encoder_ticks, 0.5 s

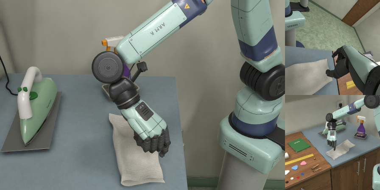R joints -68 28 3 92 -151 -82 48, 88 435 98, 1 1 -100, -97 -23 -1, 33, tips 15 14 124, 15 81 126, 7 43 75, -10 40 66, -21 39 60. Camera -288 812 635, 60 -56 -57, -68 -73 0
1276,2363,2082,3099,327,1111,2590,33,15,14,124,15,81,126,7,43,75,-10,40,66,-21,39,60

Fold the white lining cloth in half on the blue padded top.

1334,2281,2025,3200,412,1191,2687,33,15,14,124,15,81,126,7,43,75,-10,40,66,-21,39,60
